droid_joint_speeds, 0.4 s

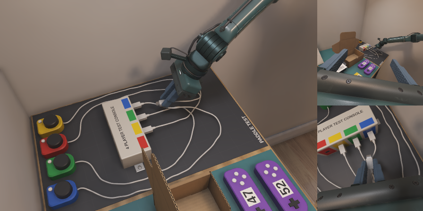R joints 1 73 -26 80 51 -35 43, 437 -614 53, 49 -27 -83, -48 -88 1, 16. L joints 10 22 -2 129 -90 70 -37, 384 71 353, 25 -96 -12, -97 -25 1, 110. Torso joints 485. Base. Camera 794 -154 711, -38 -53 -76, -79 62 -4

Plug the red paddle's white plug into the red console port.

[0.40, -0.34, -0.12, 0.10, -0.21, -0.27, -0.27, 1.00, 0.00, 0.00, 0.00, 0.00, 0.00, 0.00, 0.00, 0.00, 0.000, 0.000, 0.000, 0.000]
